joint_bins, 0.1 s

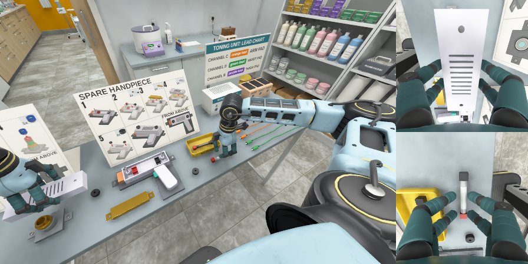R joints 76 78 -86 121 -97 83 49, 393 -310 44, 0 0 -100, -100 10 0, 17, tips 18 -17 131, 19 17 131, -19 17 131, -19 -17 131. L joints 78 55 -71 104 -95 100 48, 472 244 122, 0 0 -100, 100 0 0, 52, tips 19 33 131, 19 -35 131, -19 -35 131, -19 33 131. Torso joints 693. Base. Camera 124 -40 535, 61 -34 -72, -49 -87 0

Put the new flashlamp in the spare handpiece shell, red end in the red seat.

127 128 127 128 127 127 128 41 128 127 128 128 128 128 128 129 128 128 128 128 128 128 128 128 128 128 128 86 128 128 128 128 128 128 128 128 128 128 128 128 128 128 128 128
